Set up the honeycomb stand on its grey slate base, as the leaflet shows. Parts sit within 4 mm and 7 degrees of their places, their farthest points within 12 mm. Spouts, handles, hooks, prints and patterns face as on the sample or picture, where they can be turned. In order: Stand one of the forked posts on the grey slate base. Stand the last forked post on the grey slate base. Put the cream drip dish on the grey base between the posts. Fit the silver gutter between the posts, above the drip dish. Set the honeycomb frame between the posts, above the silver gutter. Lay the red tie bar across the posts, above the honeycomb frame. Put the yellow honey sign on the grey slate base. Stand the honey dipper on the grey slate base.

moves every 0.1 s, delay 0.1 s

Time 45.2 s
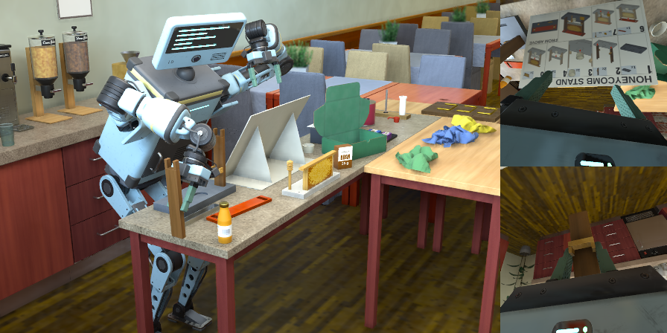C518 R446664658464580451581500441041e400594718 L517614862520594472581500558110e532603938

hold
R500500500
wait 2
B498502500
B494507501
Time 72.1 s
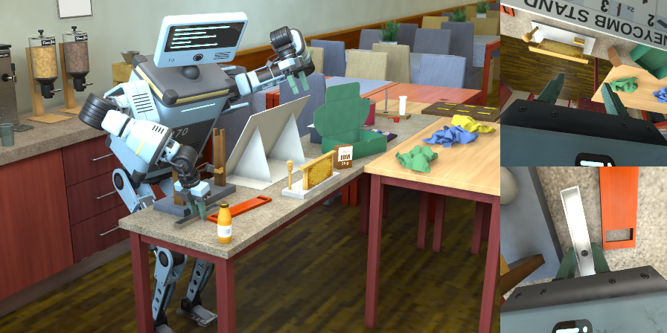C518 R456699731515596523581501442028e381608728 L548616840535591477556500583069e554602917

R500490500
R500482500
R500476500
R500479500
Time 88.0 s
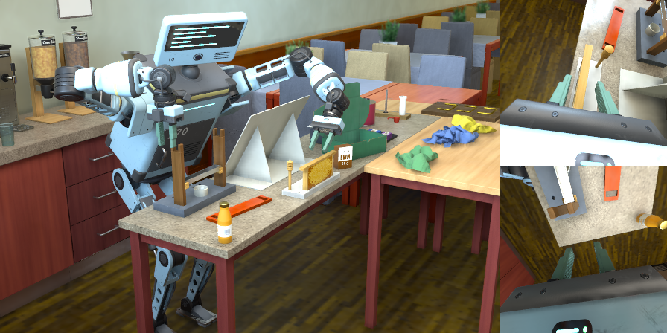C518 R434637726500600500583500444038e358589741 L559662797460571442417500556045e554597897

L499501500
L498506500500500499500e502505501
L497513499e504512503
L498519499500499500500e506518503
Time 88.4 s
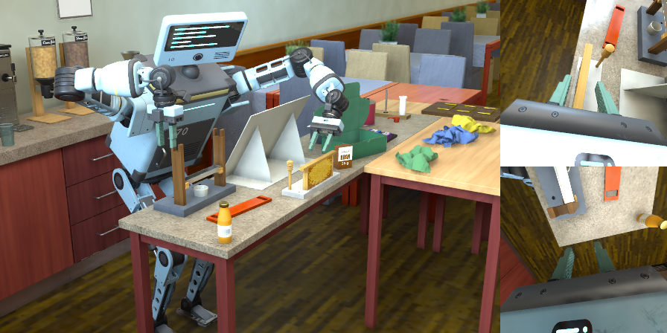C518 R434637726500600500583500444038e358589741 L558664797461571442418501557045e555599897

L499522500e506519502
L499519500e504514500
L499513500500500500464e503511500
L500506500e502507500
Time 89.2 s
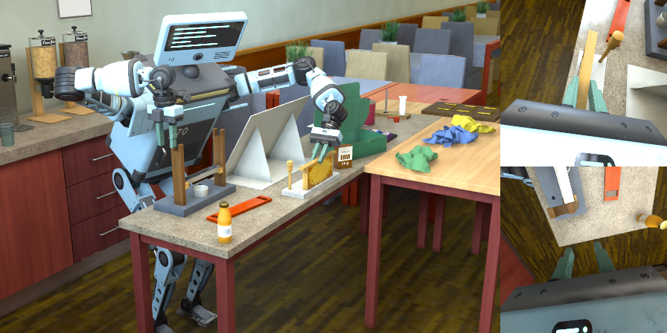C518 R434637726500600500583500444038e358589741 L558673797461571442417500556019e557607898

hold
L500495499
L500489499e500499502
L500481499e499497506
L500478501e500499507
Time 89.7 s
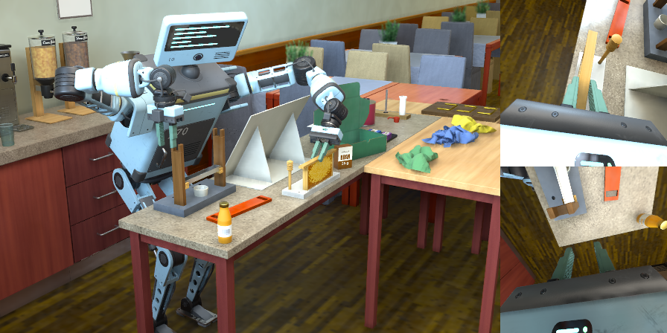C518 R434637726500600500583500444038e358589741 L558668797461571442417500556019e557606899

L500478501500500500500e500499506
L500484501e500499504
L500491500
hold
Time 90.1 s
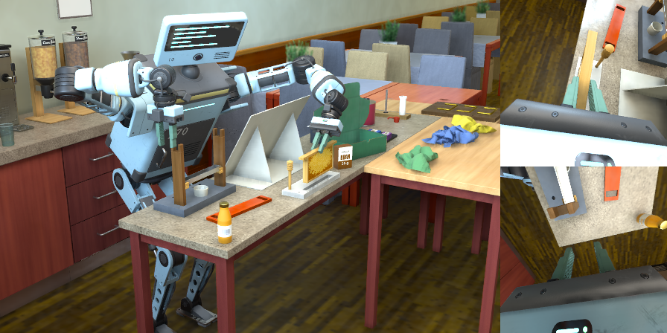C518 R434637726500600500583500444038e358589741 L558662797461572442417500556019e557606901

hold
L500499500
L500498500
L500490499
L498480498e499496501
L493466493501500499500e497490499
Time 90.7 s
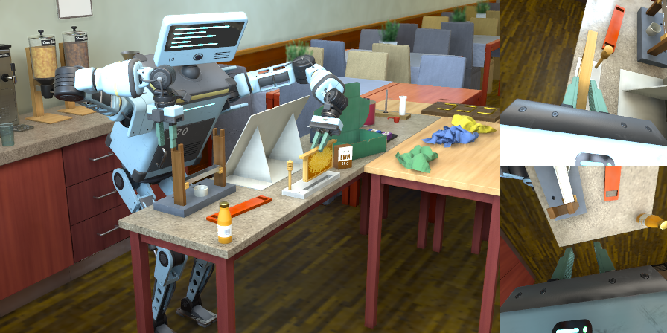C518 R434637726500600500583500444038e358589741 L558658796461572442417500556019e556605901

L485456487502500499500e495483492
L473456477502500498500e494481482
L463466470503500497500e491478474
L453479466504500497500
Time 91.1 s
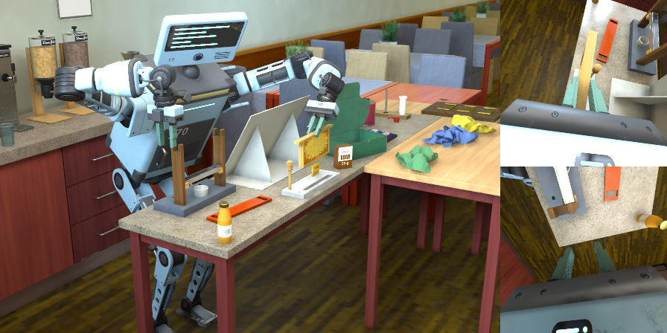C518 R434637726500600500583500444038e358589741 L549643789463575444417500556019e554597894

L447488466504500498500e488482464
L443496469503501498500e488488465
L441500472502501499500e485486466
L439502476e481482468
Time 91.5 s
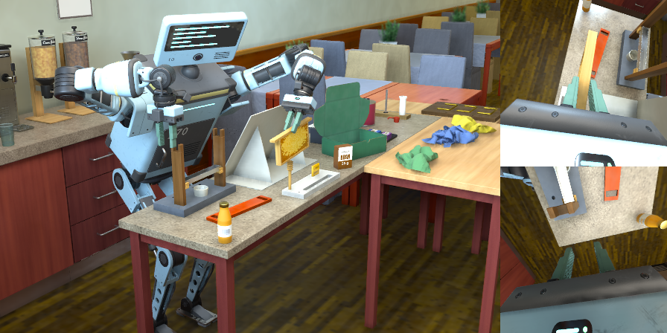C518 R434637726500600500583500444038e358589741 L526640775466579449417500556019e548589879

L438501479e482486471
L437500483e483491472
L436497484498501501500e479488472
L436495484497501502500e477489472
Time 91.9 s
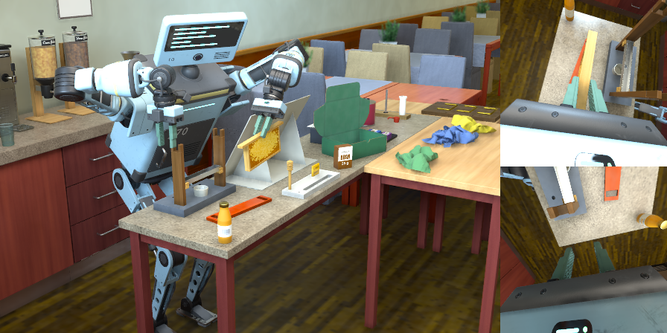C518 R434637726500600500583500444038e358589741 L498640767465579449417500556019e539584866

L436493484497500503500e476491472
L439492484496500503500e477495472
L445491485496500503500e480500474
L460493488497500502500e484502480
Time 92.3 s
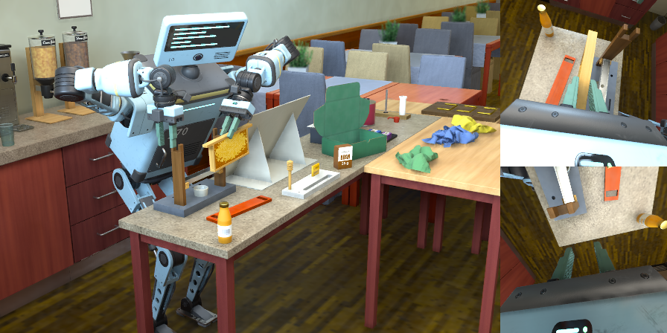C518 R434637726500600500583500444038e358589741 L468638759462574445418500557019e529581854

L476495492497500502500
L489496496
hold
hold
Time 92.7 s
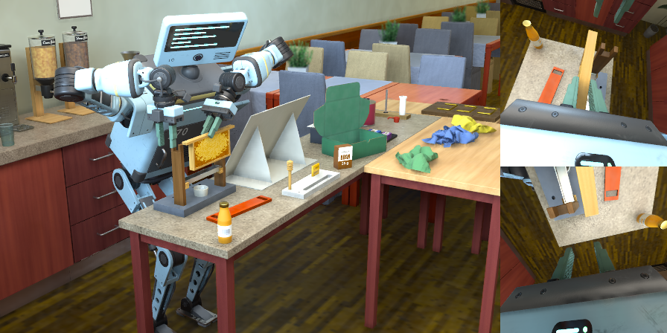C518 R434637726500600500583500444038e358589741 L461636757460572443418500557019e526581851

hold
L496499503
L492499506e498497500
L489499508e499500499
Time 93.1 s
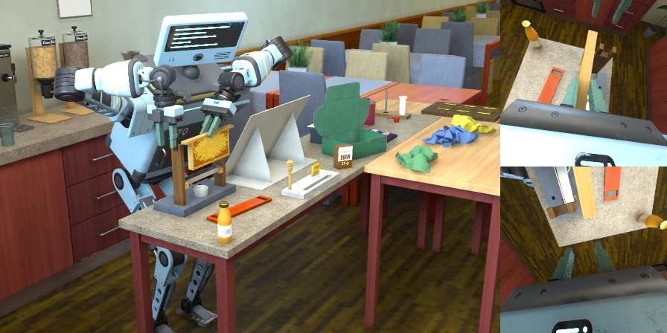C518 R434637726500600500583500444038e358589741 L459637758460572443418500557019e525580851

L487499508501499500500e500502498
L487499508e501503498
L488499508500500500500e501503498
L489500508e501504498
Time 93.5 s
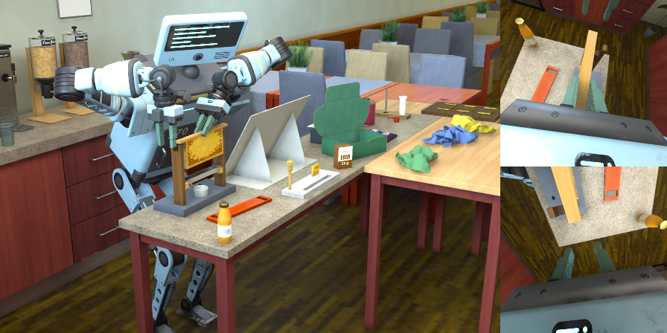C518 R434637726500600500583500444038e358589741 L454637762461573443417499556019e525581850

L491499507e500502498
L494499504e500501499
hold
hold
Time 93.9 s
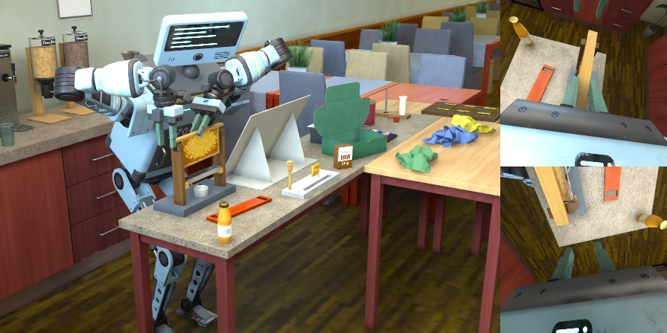C518 R434637726500600500583500444038e358589741 L451637763461572443417499556019e525582850

hold
hold
L501499502
L501500503499500501500e506506501
L500502502e507509499
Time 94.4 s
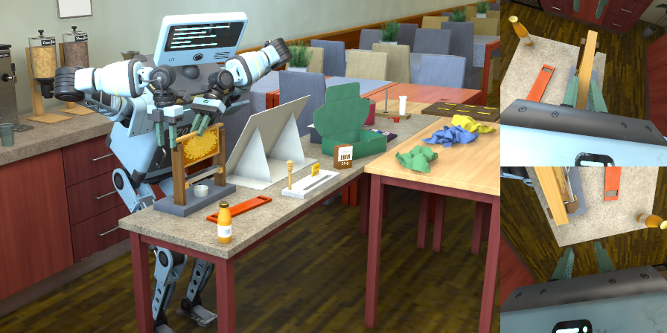C518 R434637726500600500583500444038e358589741 L452637764460572443417499556019e526583850

L500505501e505510497
L500505500
L500505500
L500504500
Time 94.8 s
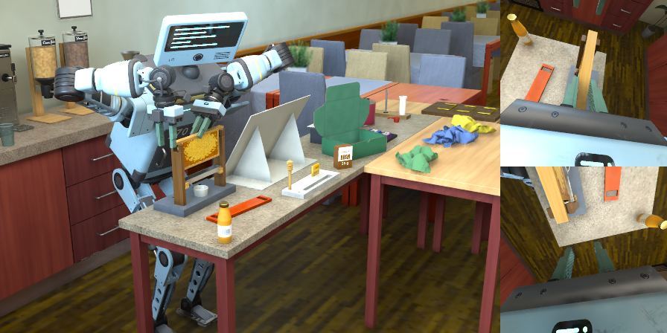C518 R434637726500600500583500444038e358589741 L451639764460572443417499556019e528586849

L500505501
L500505501
L500504500
L500504500
